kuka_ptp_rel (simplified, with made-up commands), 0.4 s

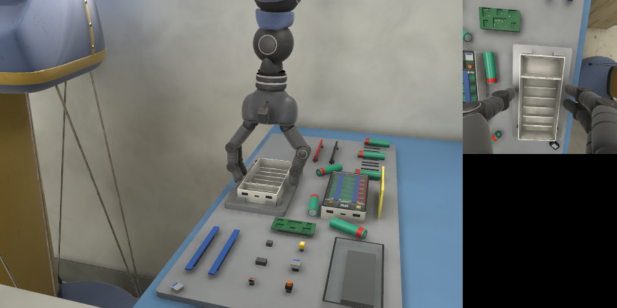R joints 102 34 -123 116 -64 -2 -4, 650 -175 54, -2 -4 -100, -99 12 1, 90, tips 0 -57 176, 15 56 178, -15 56 178. Torso joints 729. Base. Camera 739 -1048 433, -17 92 -36, 98 18 0

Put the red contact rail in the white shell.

PTP_REL {A1 1.43, A2 -0.59, A3 0.92, A4 0.26, A5 -0.97, A6 1.72, A7 0.92}
GRIP(59.6)
SET_thumb({thumb_x 0.0, thumb_y 17.4, thumb_z -9.7})
SET_index({index_x 0.0, index_y -16.6, index_z -11.8})
SET_middle({middle_x 0.0, middle_y -17.6, middle_z -12.8})
